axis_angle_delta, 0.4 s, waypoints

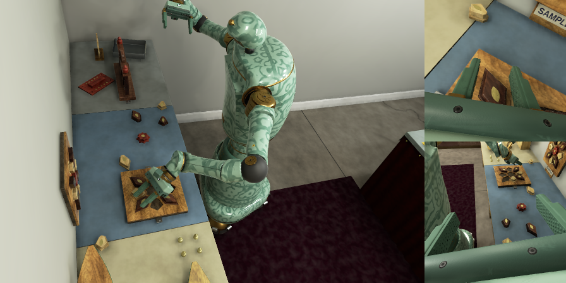R 395 -229 387, 0 92 -40, 97 10 23, 110. L 570 466 74, 73 38 -57, 46 -89 0, 43. Base. Camera 550 1148 1161, -20 -65 -73, -98 14 14

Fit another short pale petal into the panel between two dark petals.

right position: 0.1 0.0 0.0
left position: 3.1 3.4 0.6; rotation: 0.02 0.02 -1.00 6.7; gripper: 7.2
